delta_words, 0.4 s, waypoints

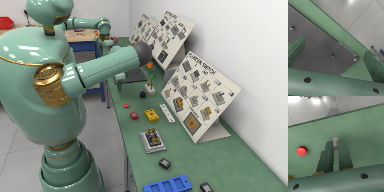R -115 577 918, -1 100 0, -28 0 96, 11. L -234 511 1228, 1 100 0, -69 1 73, 110. Base. Camera 1537, 2 56 83, 100 -4 0

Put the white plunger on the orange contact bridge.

R right 77 up 37 near 139 tipaway 0 close 11 L near 1 tipaway 0 B500500500
